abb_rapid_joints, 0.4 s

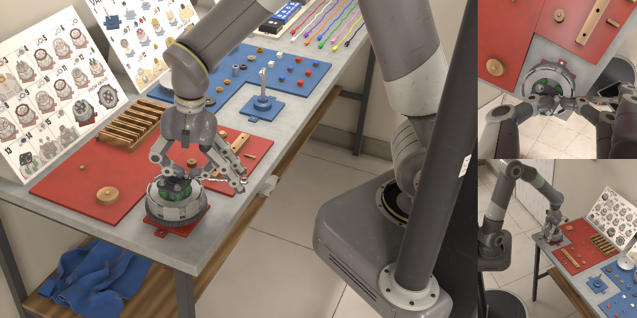R joints -48 17 -17 121 -1 45 140, 443 260 109, 5 6 -100, -60 -80 -8, 8, tips 0 -17 159, 30 114 166, 0 14 160, -30 113 166. Torso joints 754. Base. Camera -366 689 862, 65 -45 -61, -57 -82 1
MoveAbsJ [-48.5,17.3,-17.0,121.2,-1.0,44.7,139.6], vmax, fine, tool0;
g_MoveTo 8.5;
Set_thumb [0.0,-17.3,158.6];
Set_index [30.3,113.9,165.9];
Set_middle [0.0,14.5,160.4];
Set_ring [-30.3,113.4,165.9];
Set_torso [754.3];
Set_base [0.0,0.0,0.0];

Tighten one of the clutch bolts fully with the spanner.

MoveAbsJ [-48.8,19.5,-17.3,117.6,-3.9,51.2,139.1], vmax, fine, tool0;
g_MoveTo 0.0;
Set_thumb [0.0,4.2,143.3];
Set_index [30.3,100.0,174.7];
Set_middle [0.0,-17.8,136.2];
Set_ring [-30.3,100.3,174.0];
